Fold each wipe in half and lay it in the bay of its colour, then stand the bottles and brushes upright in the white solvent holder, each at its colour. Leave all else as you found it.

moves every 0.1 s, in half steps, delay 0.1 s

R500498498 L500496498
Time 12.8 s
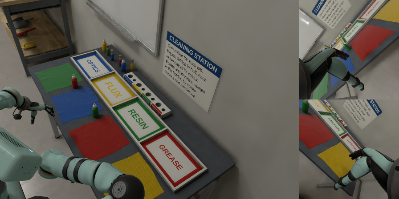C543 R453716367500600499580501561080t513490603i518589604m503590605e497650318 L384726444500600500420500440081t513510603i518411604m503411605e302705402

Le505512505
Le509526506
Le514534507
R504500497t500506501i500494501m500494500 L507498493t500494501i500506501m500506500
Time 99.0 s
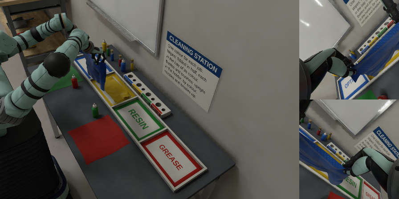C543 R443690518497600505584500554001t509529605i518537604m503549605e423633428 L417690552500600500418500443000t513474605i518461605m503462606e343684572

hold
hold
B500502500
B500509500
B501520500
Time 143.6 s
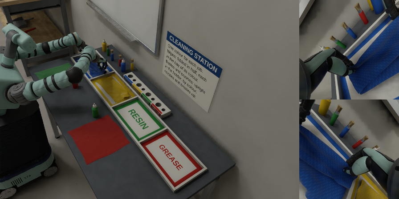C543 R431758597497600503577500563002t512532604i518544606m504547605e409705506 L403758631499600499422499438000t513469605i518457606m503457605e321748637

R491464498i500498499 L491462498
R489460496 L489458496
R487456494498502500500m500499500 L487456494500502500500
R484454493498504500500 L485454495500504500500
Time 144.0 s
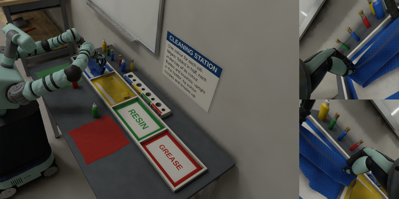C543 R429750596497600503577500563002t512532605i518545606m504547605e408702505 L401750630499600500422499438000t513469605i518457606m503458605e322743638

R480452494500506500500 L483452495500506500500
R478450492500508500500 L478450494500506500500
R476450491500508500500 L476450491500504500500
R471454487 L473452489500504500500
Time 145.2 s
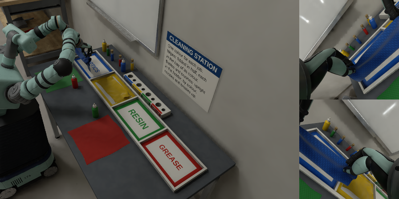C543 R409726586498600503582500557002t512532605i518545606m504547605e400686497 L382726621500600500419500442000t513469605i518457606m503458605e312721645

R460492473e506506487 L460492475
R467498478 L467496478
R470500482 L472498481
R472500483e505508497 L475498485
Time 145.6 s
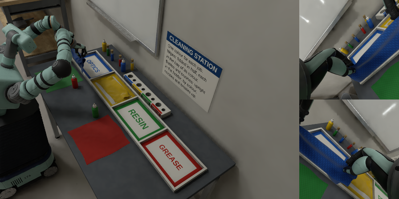C543 R400725581498600503582500557002t512532605i518545606m504547605e400686493 L375725616500600500419500442000t513469605i518457606m503458605e307715647

R476500484e510514498 L479500486
R483502487 L484500489
R486500491 L488500490
R491498494 L491498494
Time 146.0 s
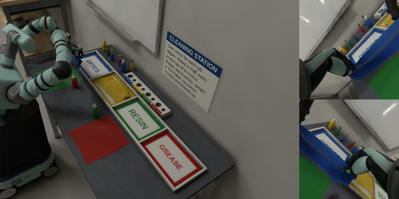C543 R396726578498600502582501557002t512532605i518545606m504547605e401687492 L371726614500600500419500442000t513469605i518457606m503458605e304713648

R495498497 L495498497
hold
hold
hold
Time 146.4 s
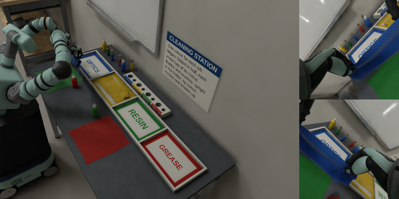C543 R395726577497600502582501557002t512532605i518545606m504547605e401687491 L370726613499600500419499442000t513469605i518457606m503458605e304713648

hold
hold
hold
hold
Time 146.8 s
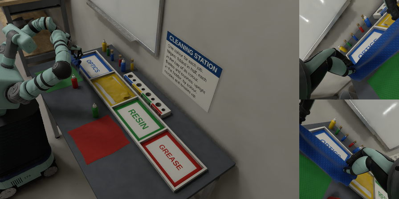C543 R395726577497600502582501557002t512532605i518545606m504547605e401687491 L370726613499600500419499442000t513469605i518457606m503458605e304713648

hold
hold
hold
R503498504502500498500 L503496504500502498500
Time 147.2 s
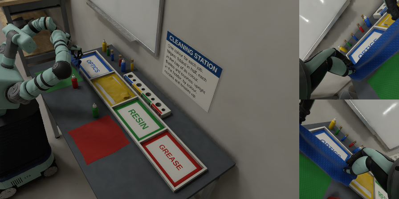C543 R395726577497600502582501557002t512532605i518545606m504547605e401687491 L370726613499600500419499442000t513469605i518457606m503458605e304713648

R508498509 L507496507502500498500
R513498512502500498500 L512498510504500497500
R517498513503500495500 L517498513503500495500
R522498516505500495500 L520500516503500493500
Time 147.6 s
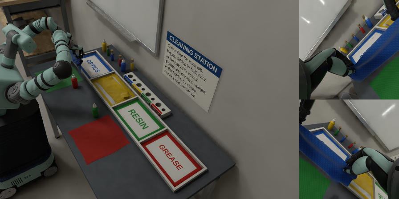C543 R398726580499600503582499558002t512532605i518545606m504547605e401687492 L373726615501600501418502442000t513469605i518457606m503458605e305714648

R524500518505500495500 L522500518503500493500e518536498
R527502521505500493500 L527500521505500495500e524540495
R529502525505500493500 L529504523505500495500
R531504524505500495500 L529506525505500493500
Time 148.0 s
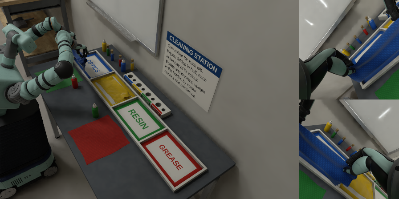C543 R404727585504600506582493557001t512532605i518545606m504547605e402689495 L379727620505600503418506443000t513469605i518457606m503458605e308720648

R531506522505500495500 L529506525505500493500
R531510522503500495500 L531510520505500495500
R529514521503500493500 L529514521505500495500
R524520518 L524520518
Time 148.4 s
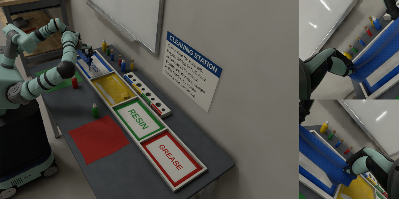C543 R412729590507599509581489557001t512532605i518545606m504547605e403691498 L386729626509599506419511443000t513469605i518457606m503458605e312727646

R517526513 L517526513e513544491
R507530505499500504500 L507530505498500502500e509538494
R498532498496500509500 L497532496493500507500
R493528495494500511500 L493530493492500510500
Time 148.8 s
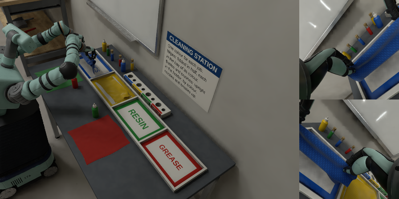C543 R415736593506600508582491557001t512532605i518545606m504547605e405694500 L389736628508600505418510443000t513469605i518457606m503458605e314734645

R491522494492500512500 L491522494492500512500
R486512491490500512500 L486512491491500514500
R483504487490500512500 L481504485491500514500
R476500482490500512500 L476500480492500512500
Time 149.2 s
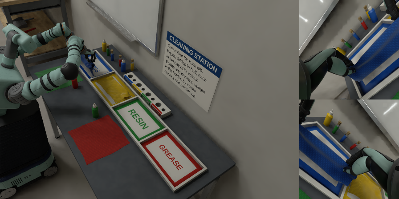C543 R412741591497600502582502557001t512532605i518545606m504547605e406696502 L387741626498600499418498443000t513469605i518457606m503458605e313734646

R471500477492498512500 L469498478492500512500
R466500474492498512500 L467498476490500512500
R466498474492500512500 L466496474492500512500
R467496476492500512500 L466496474492500510500e493486504
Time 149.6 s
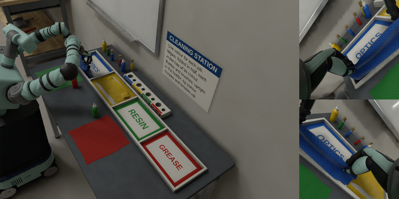C543 R406742586488599495581513558001t512532605i518545606m504547605e405695500 L380742621489599492419487443000t513469605i518457606m503458605e310729647

R467498476492500510500 L467496476492500510500e493490504
R471496477493500507500 L471496479494500509500e491488504
R474494481495500507500 L474494481495500507500e494488501
R476494482497500507500 L476492480497500505500
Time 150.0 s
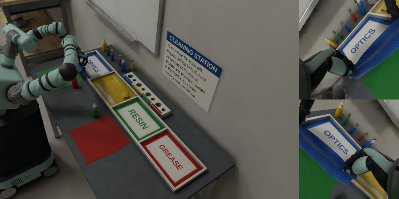C543 R399741581481598490580521557002t512532605i518545606m504547605e405694498 L374741616483598488420479444000t513469605i518457606m503458605e307725649

R478494484497500505500 L478494484497500505500
R483494487496500503500 L481494487497500505500
R485496489496500503500 L484494489
R486496491 L488494490498500502500
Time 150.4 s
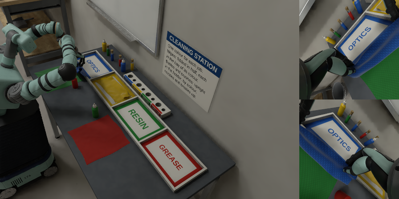C543 R395741578478597488579525556002t512532605i518545606m504547605e405693496 L369741613480597486421475444000t513469605i518457606m503458605e305721649

R491496494498500502500 L491494494498500502500
R495496495
hold
hold
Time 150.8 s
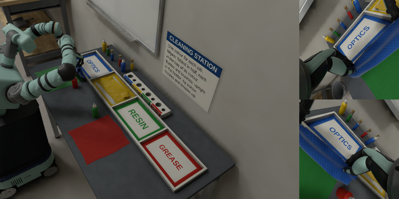C543 R393741576477596487579526556002t512532605i518545606m504547605e405693496 L368740612479597485421474444000t513469605i518457606m503458605e305720649

hold
hold
hold
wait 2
R498494498499500504500 L497494496497500505500
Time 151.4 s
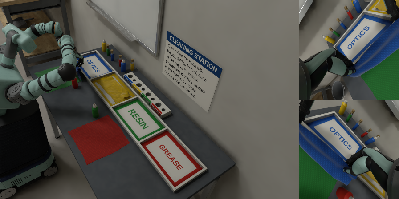C543 R393741576477596487579526556002t512532605i518545606m504547605e405693496 L368740612479597485421474444000t513469605i518457606m503458605e305720649

R498490498496500509500 L497490496494500509500
R498488498490498512500 L498488498490500512500
R498486498489498515500 L498486498489500515500e505480493
R498484498487500517500 L498484498489500516500
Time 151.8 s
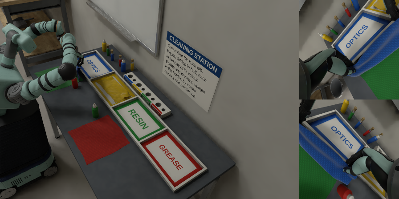C543 R393739576470594482576535555002t512532605i518545606m504547605e404693497 L367739612471594479424465446000t513469605i518457606m503458605e305718648

R498484498487500519500 L498482498487500517500
R498484498489500518500 L497484496487500517500
R498486498489498516500 L495486497487500517500e509472486
R496486499487498517500 L496484499489500516500
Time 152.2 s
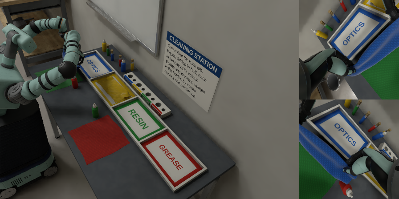C543 R392736576457586474570550551002t512532605i518545606m504547605e404693500 L367736611459586471429449450000t513469605i518457606m503458605e306712646

R495484497487500517500 L496484499489500516500
R497486496489500515500 L498488498489502516500e511480485
R498490498490500512500 L497488496491500514500e505470485
R498490498494500509500 L497490496493500507500e494456481
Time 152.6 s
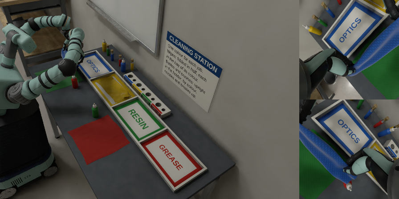C543 R392733575447578466562563546002t512532605i518545606m504547605e403692504 L366733611448577464437437456000t513469605i518457606m503458605e307706644

R495490497495500507500 L498492498e488448480
L498496502e493470487
R500496500 Le499490494
hold
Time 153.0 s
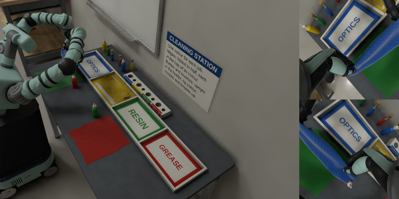C543 R391732575444574463560567544002t512532605i518545606m504547605e402692506 L366732611446575462438434457000t513469605i518457606m503458605e304696640

L498498498500498500500
hold
hold
hold
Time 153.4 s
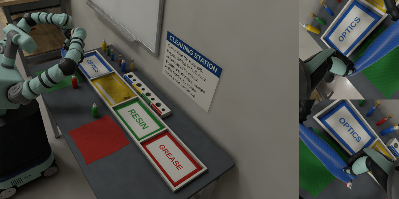C543 R391732575444574463560567544002t512532605i518545606m504547605e402692506 L366732611447575461438434456000t513469605i518457606m503458605e304695640

hold
hold
hold
hold
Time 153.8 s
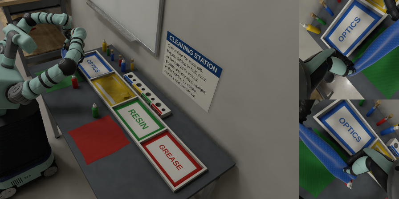C543 R392732575444574463560567544002t512532605i518545606m504547605e402692506 L366732611447575461438434456000t513469605i518457606m503458605e304695640

hold
hold
hold
hold
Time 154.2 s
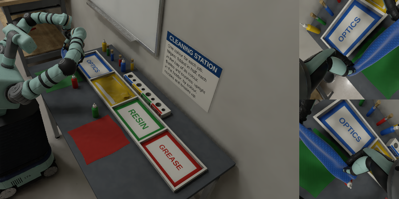C543 R392732575444574463560567544002t512532605i518545606m504547605e402692506 L366732611447575461438434456000t513469605i518457606m503458605e304695640

hold
R498494498 L498496498
R495484497e496492503 L496484499e503488493
R495470495502500500500e492478502 L495468497502500498500e497468486
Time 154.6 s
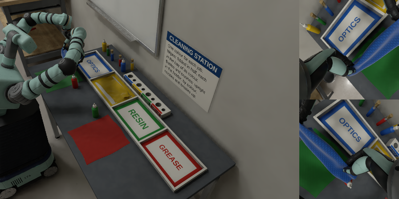C543 R391732575444574463560567544002t512532605i518545606m504547605e402692506 L366732611447575461439434456000t513469605i518457606m503458605e304695640

R493454495e488464502 L493452493e496454480
R493446495502500498500e483456505 L493446495e498448478
R495448497e481454506 L495446497e500448478
R500458498e483460507 L498458498e502458481
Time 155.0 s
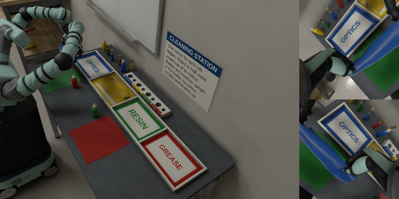C543 R390721574444575464560566545002t512532605i518545606m504547605e399683505 L365721610448576462438435456000t513469605i518457606m503458605e301685636

R502464500e485462507 L500464502e503464483
R500466500e487464507 L500466502e503466485
R498460498e483458507 L500460498e502460481
R496460499e483460507 L497460496502500498500e502462481
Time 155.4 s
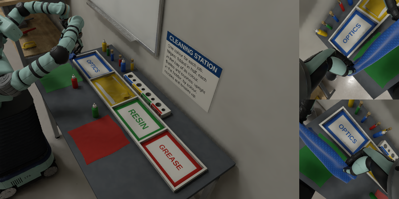C543 R391713575444575464560566545002t512532605i518545606m504547605e396674505 L365713611447576462438435456000t513469605i518457606m503458605e300675632

R498464498e485468509 L498466498e503470485
R500468500e487470509 L498468500e506474487
R500468500e485468509 L500466500500500500500e505472485
R500470498e487470509 L500470500e507472484
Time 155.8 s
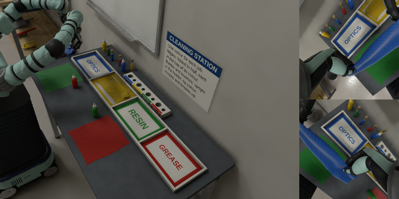C543 R391705575444575464560566545002t512532605i518545606m504547605e392665505 L365705611448576462438436456000t513469605i518457606m503458605e300666629

R500470498500500500500e488470511 L498470500500500500500e507474484
R500466500e484466513 L498466498e507472484
R500468500500500500500e484468513 L498468500500500500500e509476484
R500478500e488476513 L500478502e509482486
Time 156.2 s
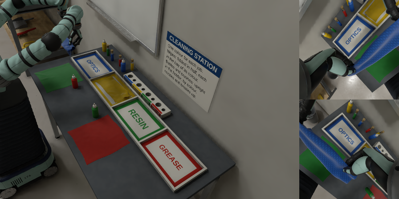C543 R391698575444575464560566545002t512532605i518545606m504547605e389657506 L366699611447576462438435456000t513469605i518457606m503458605e300659625

R500492502500500500500e494488511 L502492502500500500500e511494492
R500500500 L500500500
R500500498500500500500 L498500500500500500500
L498498498
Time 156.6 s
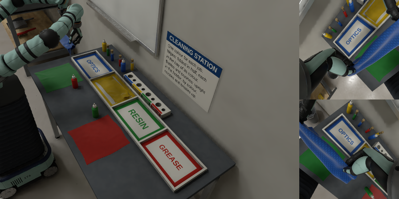C543 R391697575444574463560567544002t512532605i518545606m504547605e387653507 L366698611447576462438435456000t513469605i518457606m503458605e300656624

hold
hold
hold
R498500498504500499500 L498494498502500500500
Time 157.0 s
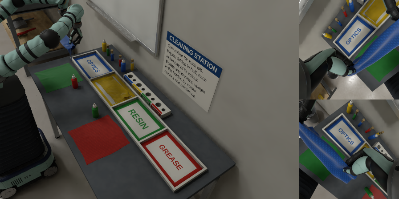C543 R392697575444574463560567544002t512532605i518545606m504547605e387653507 L366698611447576462438435456000t513469605i518457606m503458605e300656624

R500506500508500498500 L500494500505500497500
R502510500514500497500 L502494500509500494500
R502514502516500499500 L502494500509500494500
R500516502520502498500 L502492500511500494500
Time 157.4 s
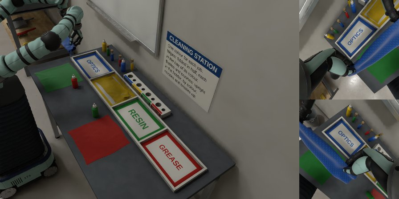C543 R392700576445577469560563549002t512532605i518545606m504547605e389655504 L367697612449579466436438454000t513469605i518457606m503458605e300655624

R501520504522502496500 L504492501515500493500
R503520505524502495500 L504492501516502491500
R501522506526504497500 L504494501516502491500
R501524506528506496500 L504494501518502490500
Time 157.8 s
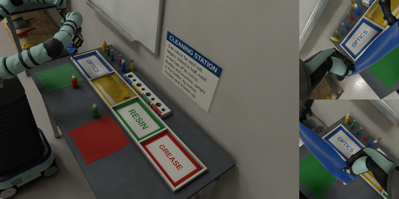C543 R393705578447583483563552558002t512532605i518545606m504547605e393659498 L369697613453585475433448448000t513469605i518457606m503458605e299654624

R502524508528506496500 L504492501518502490500
R500522508526506497500 L504492501516502489500
R500522508526506497500 L503494504516502489500
R498522511526506497500 L503494504518502490500
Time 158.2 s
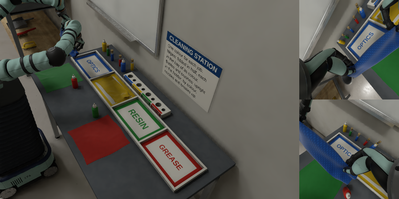C543 R394711581449586503567538564002t512532605i518545606m504547605e397666490 L370696614460591487428460443000t513469605i518457606m503458605e298652623

R496522511526508497500 L504492501518504490500
R496522511526508497500 L504492501518504490500
R496522513526508497500 L504494501516504489500
R496522513526510497500 L504494501516504489500
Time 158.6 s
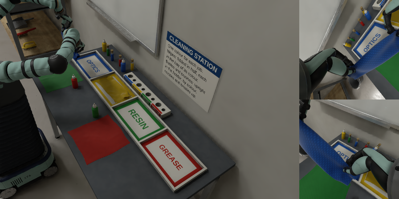C543 R394717584452585523571523566002t512532605i518545606m504547605e400673484 L372696615467594501424474440000t513469605i518457606m503458605e297651623

R495522515526512497500 L502494502518504490500
R493520516524512499500 L504494501518504490500
R493520516524512499500 L505494503516506489500
R493520518524512499500 L503496504516506489500
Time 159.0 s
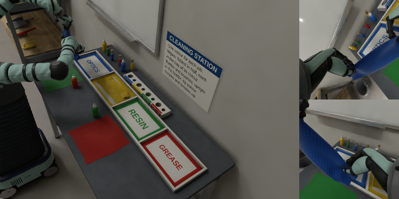C543 R393722588456579542577510563002t512532605i518545606m504547605e401680481 L374695616475596515421489440000t513469605i518457606m503458605e296650623

R491518518522512500500 L503496504516506491500
R491516518520512500500 L502494502516506491500
R493514516520512500500 L502494502515504491500
R493512514518510498500 L502496502513504493500
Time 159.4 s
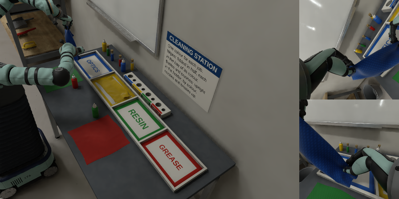C543 R392727593461571559583500556002t512532605i518545606m504547605e401689480 L375695617483595528418502443000t513469605i518457606m503458605e295650624

R493510514516508499500e500538508 L502496500511504494500
R492508512514508499500 L502496500509504494500
R494506509510506500500 L500496502507502495500
R495502507508504500500 L498496500505502497500
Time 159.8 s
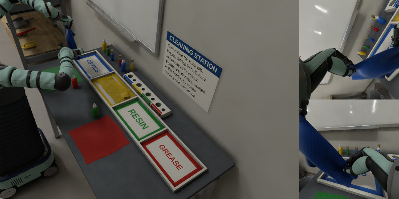C543 R391729596465564569586493551002t512532605i518545606m504547605e401698481 L377694618488593536416510446000t513469605i518457606m503458605e295650624

R495500505506504501500 L498496498504502497500
R496498503
R498498500502502500500
L498498500
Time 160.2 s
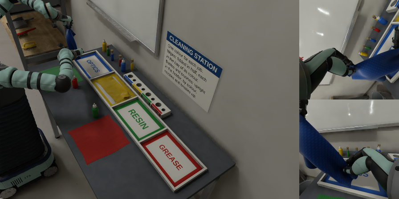C543 R391730597466561572587492548002t512532605i518545606m504547605e401701482 L377694618490592538416513447000t513469605i518457606m503458605e295650624

hold
hold
hold
hold
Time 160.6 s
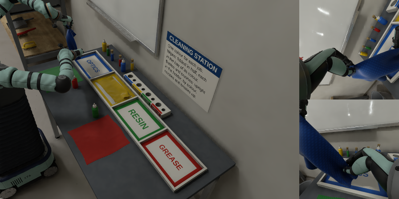C543 R391730597466561572587492548002t512532605i518545606m504547605e401702482 L377694618490592538416513447000t513469605i518457606m503458605e295650624

hold
Rt501501500i500499500m500501500
Rt501494500i500507501m500507501
Rt501484500i500518500m500515500
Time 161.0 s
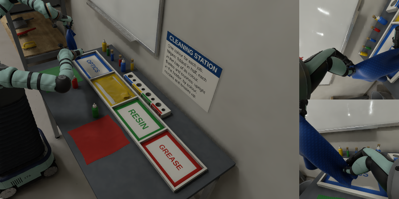C543 R391730597466561572587492548002t512531605i518545606m504548605e401702482 L377694618490592538416513447000t513469605i518457606m503458605e295650624

Rt500481500i499521500m500515500
Rt500485499i499516499m500514499
Rm500508500
hold
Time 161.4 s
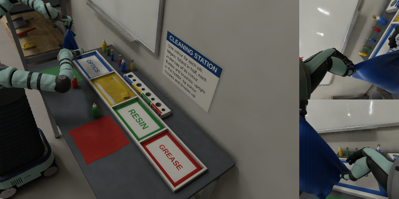C543 R391730597466561572587492548040t513513605i517566606m504565605e401702482 L377694618490592538416513447000t513469605i518457606m503458605e295650624

hold
hold
hold
hold
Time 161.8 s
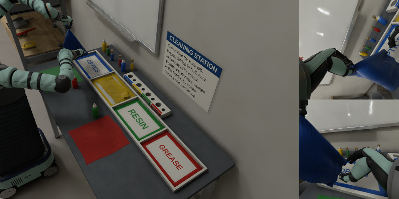C543 R391730597466561572587492548044t513511604i517567605m504568605e401702482 L377694618490592538416513447000t513469605i518457606m503458605e295650624

hold
hold
hold
hold
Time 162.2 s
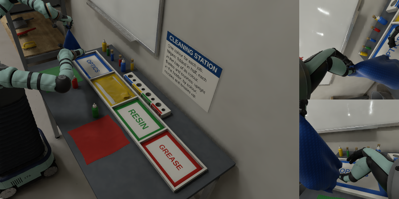C543 R391730597466561572587492548044t513511604i517567605m504568605e401702482 L377694618490592538416513447000t513469605i518457606m503458605e295650624

hold
hold
hold
hold
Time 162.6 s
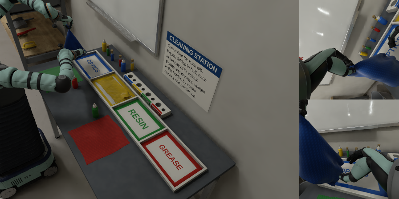C543 R391730597466561572587492548044t513511604i517567605m504568605e401702482 L377694618490592538416513447000t513469605i518457606m503458605e295650624

hold
hold
hold
hold
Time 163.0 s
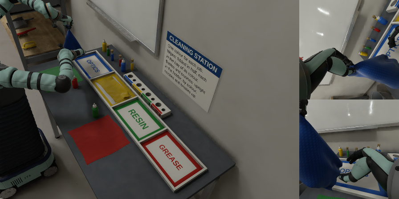C543 R391730597466561572587492548044t513511604i517567605m504568605e401702482 L377694618490592538416513447000t513469605i518457606m503458605e295650624

hold
hold
hold
hold
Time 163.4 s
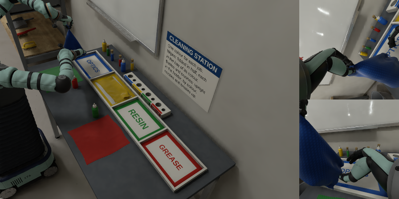C543 R391730597466561572587492548044t513511604i517567605m504568605e401702482 L377694618490592538416513447000t513469605i518457606m503458605e295650624

hold
hold
hold
hold
